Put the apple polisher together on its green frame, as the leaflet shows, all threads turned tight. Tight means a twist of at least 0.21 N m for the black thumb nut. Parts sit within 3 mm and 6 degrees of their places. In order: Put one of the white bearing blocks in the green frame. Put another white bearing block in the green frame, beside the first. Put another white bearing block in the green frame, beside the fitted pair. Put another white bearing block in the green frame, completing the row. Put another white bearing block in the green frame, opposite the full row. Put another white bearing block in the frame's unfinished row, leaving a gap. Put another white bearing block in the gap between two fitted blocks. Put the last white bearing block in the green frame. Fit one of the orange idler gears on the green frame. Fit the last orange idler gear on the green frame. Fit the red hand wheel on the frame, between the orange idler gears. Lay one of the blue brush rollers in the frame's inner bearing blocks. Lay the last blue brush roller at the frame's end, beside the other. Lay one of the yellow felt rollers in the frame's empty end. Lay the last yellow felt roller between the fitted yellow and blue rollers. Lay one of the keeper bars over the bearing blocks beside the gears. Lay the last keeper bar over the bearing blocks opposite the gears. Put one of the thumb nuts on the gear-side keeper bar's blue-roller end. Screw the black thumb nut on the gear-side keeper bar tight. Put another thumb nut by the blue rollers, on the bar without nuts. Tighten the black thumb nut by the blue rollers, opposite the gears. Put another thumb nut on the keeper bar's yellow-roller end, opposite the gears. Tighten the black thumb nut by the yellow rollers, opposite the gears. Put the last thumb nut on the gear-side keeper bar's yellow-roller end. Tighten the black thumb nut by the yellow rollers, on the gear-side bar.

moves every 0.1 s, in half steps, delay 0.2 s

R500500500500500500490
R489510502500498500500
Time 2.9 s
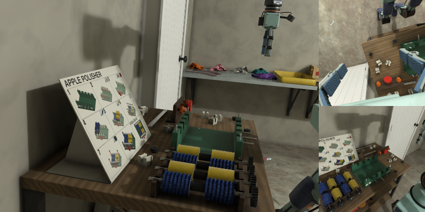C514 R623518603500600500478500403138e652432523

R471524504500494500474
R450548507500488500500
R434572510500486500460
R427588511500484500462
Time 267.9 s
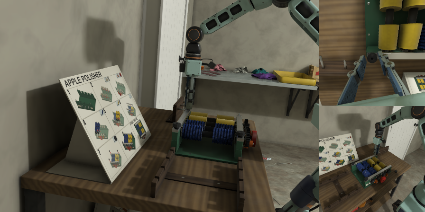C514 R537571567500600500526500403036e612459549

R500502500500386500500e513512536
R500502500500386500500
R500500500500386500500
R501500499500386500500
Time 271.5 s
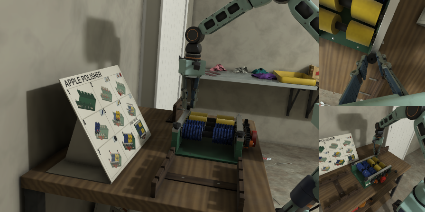C514 R538571567501600500402501483026e606457536

R498498504501614501500
R498498504501614501500
R498498504501614501500
R498498504500614500500
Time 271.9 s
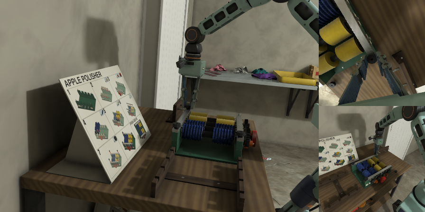C514 R537572567500600499422501563026e604458530

R498498504500612500500
R498498504500614500500
R500498503500614500500
R500496503500606500510
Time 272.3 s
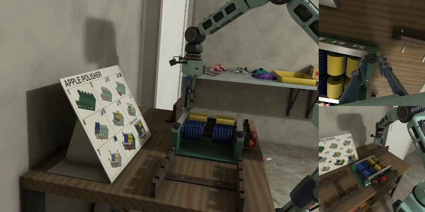C514 R537572567500600499496501600026e601459523

R499496501500566500500
hold
R499496501500504500500
hold
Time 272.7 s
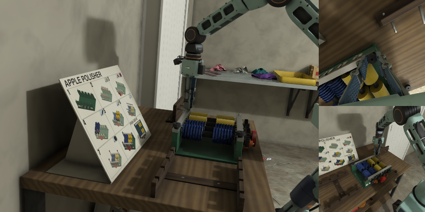C514 R537572567500600499546501589026e599461519

hold
R501504501500490500500
R501502501501452499500
R500500500501410499500
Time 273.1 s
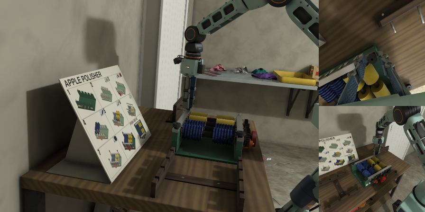C514 R537571567500600500543501590036e599461519

R500500497500388500500
R500500500500388500500e516488536
R501500501500388500500
R500500500500386500500
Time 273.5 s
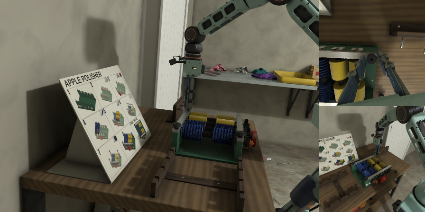C514 R537571567500600500470500595036e602459525

R501500499500388500500
R500500500500386500500
R500500500500386500500
R500500500500386500500
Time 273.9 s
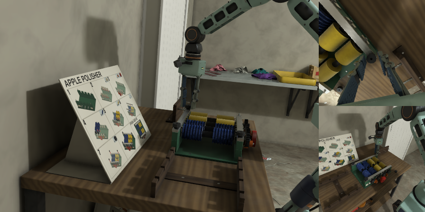C514 R537571567500600500409500541036e604457532

R500500500500388500500
R500502500500386500500
R500502500500388500500
R501500499501386499500
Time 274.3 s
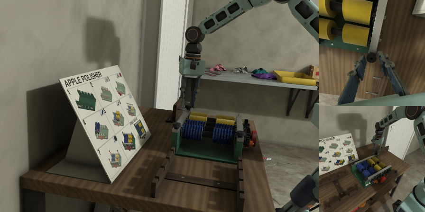C514 R537571567500600500410500457036e607457538

R501500499501386499500
R500500500500386500500e515506535
R500500500500388500500
R500500500500388500500
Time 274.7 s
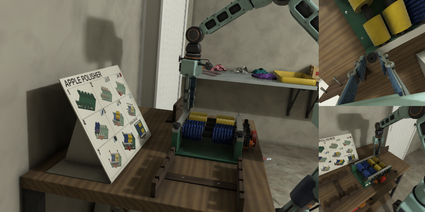C514 R537571567500600500473500404036e610458544

R499500499500388500500
R499500501500386500500
R501500501500388500500
R501502499500388500500
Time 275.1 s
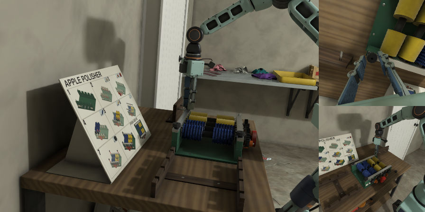C514 R537571567500600500555500416036e613459551

R501502499500386500500
R500500500500388500500
R500500500500388500500e512518538
R500500500500386500500
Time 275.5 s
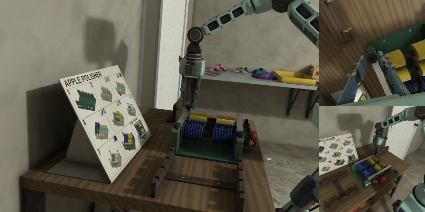C514 R537571567500600500599500486036e615462557

R500500500500386500500
R499500499500386500500
R500502500500386500500
R501502501500396500482
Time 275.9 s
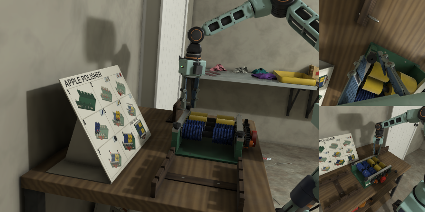C514 R537571567500600500575500566036e617466564

R500500500500434500500
hold
hold
hold
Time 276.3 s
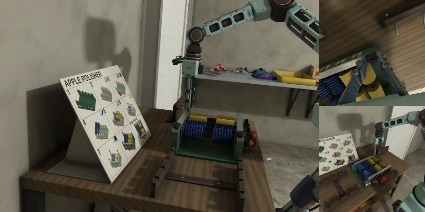C514 R537571567500600500534500594027e618468568

R500500500
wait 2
R500500500500548500500
R500500500500594500500
R500500500500610500500e493482474
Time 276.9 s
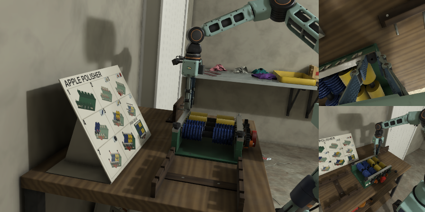C514 R537571567500600500547500588027e618468567

R500500500500614500500
R500500500500614500500
R500500500500614500500
R500500500500616500500
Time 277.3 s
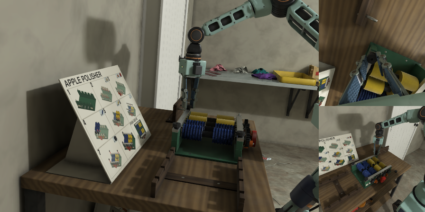C514 R537571567500600500597500524026e616463561

R499500501500614500490
R497500500500614500500
R497498500500612500500
R497498500500612500500e489492475
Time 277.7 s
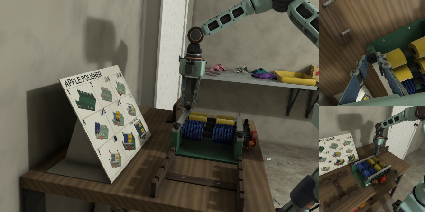C514 R538571567500600500581500442026e614460553

R497498500500614500500
R497498503500614500500
R497498503500614500500
R497498503500612500500
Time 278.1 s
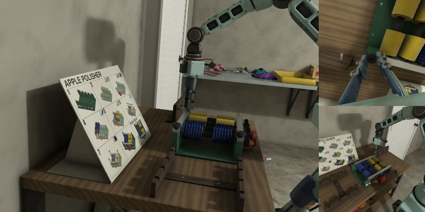C514 R538572567500600500510500400026e611458547

R497498503500612500500
R497498503500614500500
R497498503499614501500
R497498503499612501500
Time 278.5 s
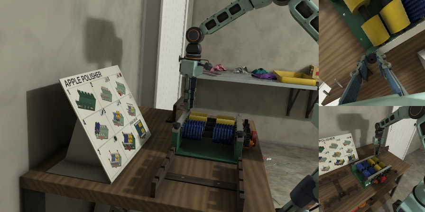C514 R538572567501600500431501427026e608457540

R497498503501612501500
R497498503501614501500
R498498504501614501500
R498498504501614501500e490502477
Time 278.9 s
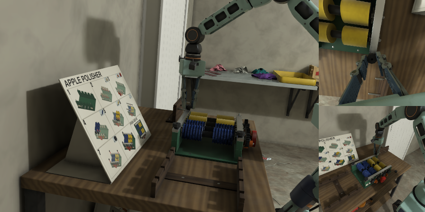C514 R538572567501600499400501504026e605457534

R498498504500612500500
R498498504500612500500
R498498504500612500500
R498498504501614499500
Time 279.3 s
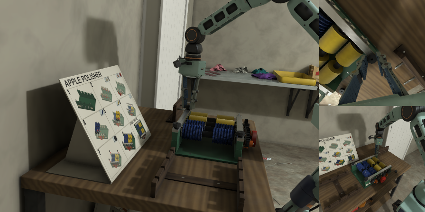C514 R537572567500600499437501578026e603458529

R498498504501614499500
R498498504500614500500
R497498503500606500510
R497496503500566500500
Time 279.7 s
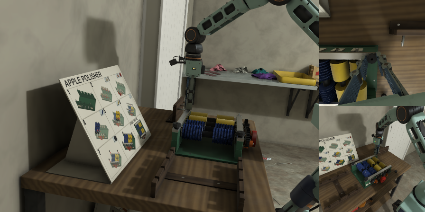C514 R537572567500600499517501598026e600460522

R501500501
R503502500500504500500
R501502499500492500500
R501500499501452499500
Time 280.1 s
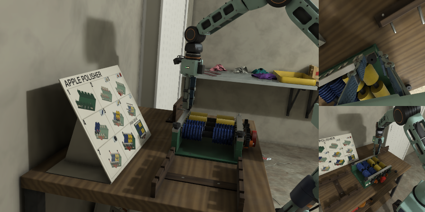C514 R537571568500600500546501589036e599461520

R500500500501410499500
R500500500500390500500
R501500501500388500500
R500500500500386500500
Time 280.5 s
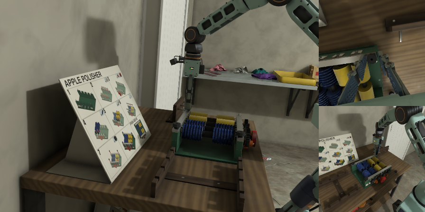C514 R537572567500600500491500600036e601459523

R500500500500386500500
R500500500500386500500e515492535
R501500499500386500500
R500500500500386500500
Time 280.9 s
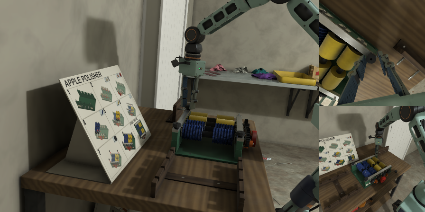C514 R537572567500600500419500559036e604458530

R500502500500386500500
R500500500500388500500
R500500500500386500500
R500500500500386500500
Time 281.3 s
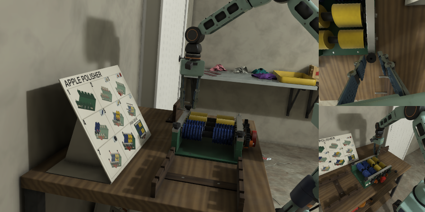C514 R537572567500600500403500477036e606457536

R500502500500386500500
R501500499500388500500
R501500499500386500500e516504534
R500500500500388500500
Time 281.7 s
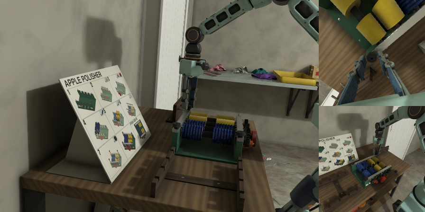C514 R537572567500600500453500412036e609457543

R499500501500388500500
R500500500500388500500
R501502499500388500500
R501502499500386500500
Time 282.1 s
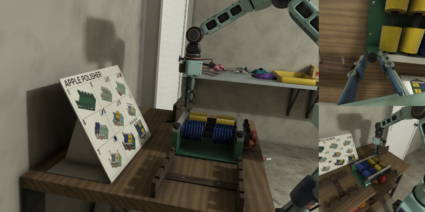C514 R537571567500600500535500406036e612459549

R500500500501386501500
R500500500501386501500
R500500500500386500500e513516536
R500500500500386500500
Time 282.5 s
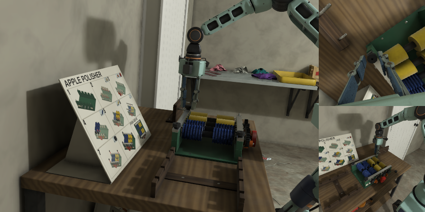C514 R537571567499600500594501465036e615461555

R499500501500388500500
R501502499500386500500
R500502500500386500500
R500500500500388500500
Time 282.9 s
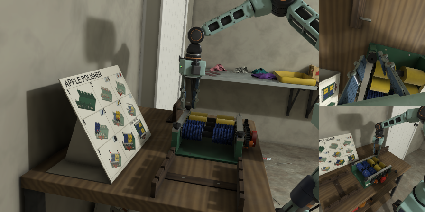C514 R537571567500600500588500548036e617465563

R500500500500394500482
R500500500500434500500
hold
R500500500
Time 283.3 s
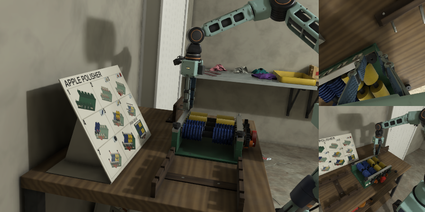C514 R537572567500600500535500594027e618468568

R500500500500500500500
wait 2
R500500500500544500500
R500500500500588500500e495486483
R500500500500604500500
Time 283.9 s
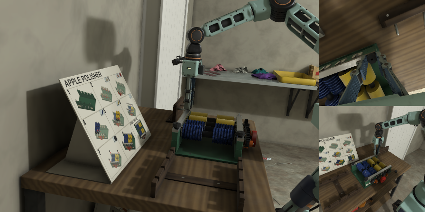C514 R537572567500600500538500593026e618468567

R500500500500606500500
R500500500500606500500
R500500500500606500500
R500500500500606500500
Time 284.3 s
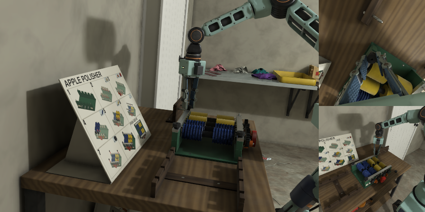C514 R537572567500600500592500540026e616464561

R499500501500606500500
R499500501500606500500
R497500500500604500500
R497500500500606500500
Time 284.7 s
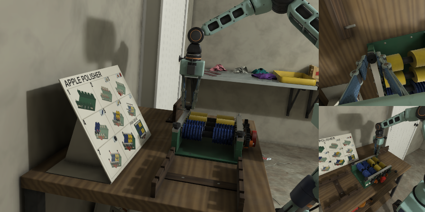C514 R537572567500600500593500462026e614461555

R497500500500606500500e489494475
R499498501500604500500
R497498503500604500500
R497498503500606500500
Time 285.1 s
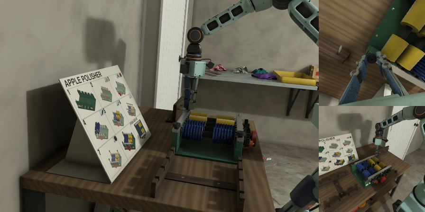C514 R538572567500600500538500407026e612459549

R497498503500606500500
R497498503500606500500
R497498503500604500500
R497498503501606501500
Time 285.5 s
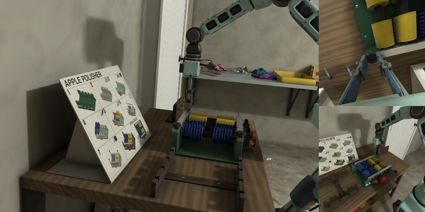C514 R538572567501600500461500408026e609458542

R497498503501606501500
R497498503501606501500
R497498503501606501500
R498498504501604501500e493500480
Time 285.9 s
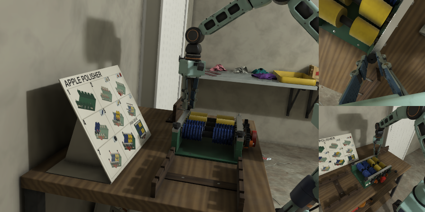C514 R538572567501600500407501464026e606457536

R498498504501606501500
R498498504501604501500
R498498504500604500500
R498498504500606500500
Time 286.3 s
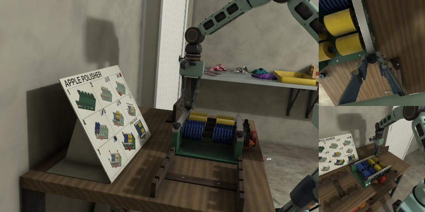C514 R537572567500600499409501541026e604458531

R498498504500602500500
R498498504500582500500
R498498504500562500500
R498498504500552500500
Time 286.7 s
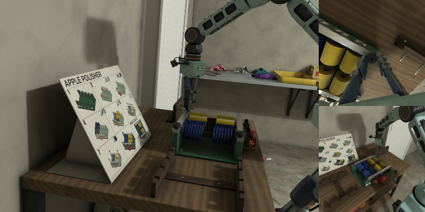C514 R537572567500600499462501592026e602459526

R497498503500550500500
R497498503500548500500
R497498503500550500500
R497498503500550500500
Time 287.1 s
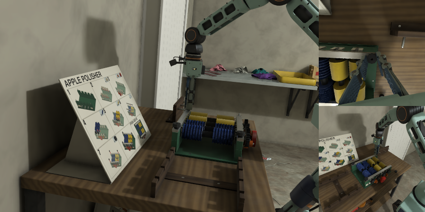C514 R537572567500600499501501600026e600460523

R497498503501550501500
R499498501501550501500
R497498503501546501500
R500500500500500500500
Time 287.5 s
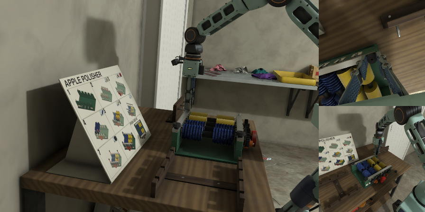C514 R537572567500600499537501593026e599461520

hold
hold
hold
hold
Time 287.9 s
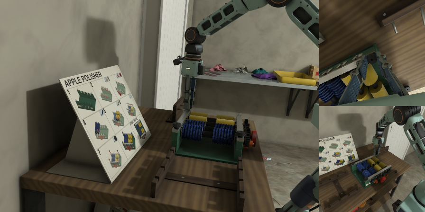C514 R537572567500600500542500591026e599461520

R501500499500498500510
hold
hold
hold
hold
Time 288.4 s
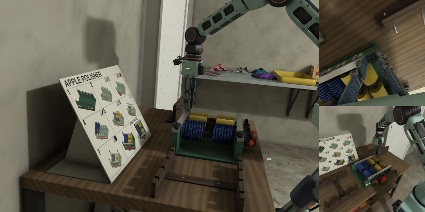C514 R538572567500600500541500591036e599461520

R500484500500496500500
R500458500500492500500
R523442501500470500500
R555444502501442499500
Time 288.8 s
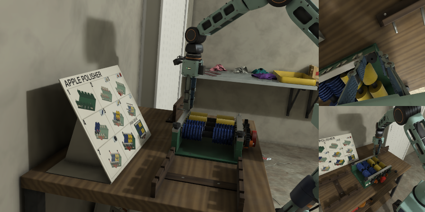C514 R537570567500600500539500592036e601459519

R591464502501422499500
R616494501500412500510
R632514503499410499500
R634522504500412497500
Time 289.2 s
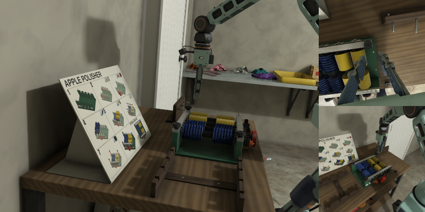C514 R552560567499600500494500600037e616446521

R630528502500412497500
R627534502500412497500
R623544503500412497500
R615556502500412497500
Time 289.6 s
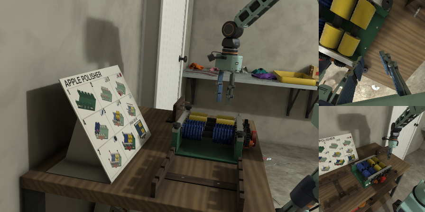C514 R580566568500600500433500574046e633437524

R585564502500424497500
R547562501500446497500
R518544500500468497500
R506518500500486500500
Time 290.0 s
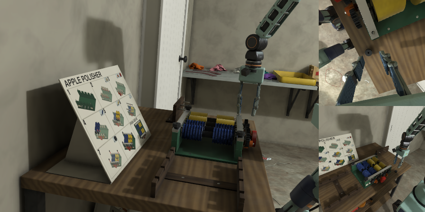C514 R602578568500600500403500525046e635437530

R503502500
hold
hold
R500516500500502500500
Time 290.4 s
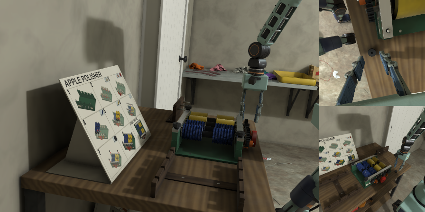C514 R603582568500600500401500515046e634438531

R500542500500504500500
R500556500500504500500
R499552501
R499534499500502500500
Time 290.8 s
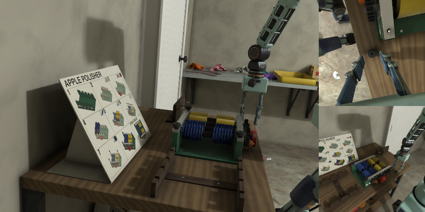C514 R603588568500600500401500516046e629442536

R500514500
hold
R500498500500500500472
hold
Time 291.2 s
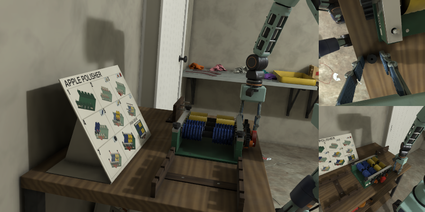C514 R603594568500600500402500518046e626444538

R500500500
hold
hold
hold
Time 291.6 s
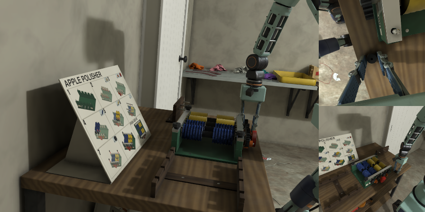C514 R603594568500600500402500518026e626444538

hold
hold
R500476500500496500490
R500448500500490500500
R500418500500472500500
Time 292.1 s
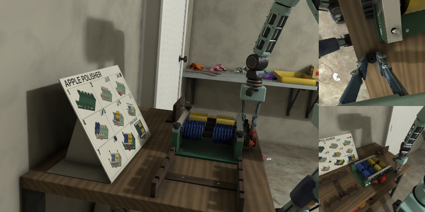C514 R603592568500600500401500516026e627443537

R500400500500456500500
R500384500500446500500
R499378499499440499500
R495378497499430499500
